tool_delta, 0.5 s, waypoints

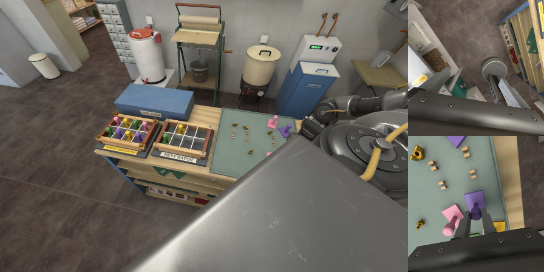R 450 670 409, 0 100 0, 95 0 -30, 24. L -603 248 -64, 0 100 0, 81 0 59, 110. Base. Head -36 53. Camera 1607, 0 80 60, 100 0 0

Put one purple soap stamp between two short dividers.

R499497439500500500494 L500500500 B500500500
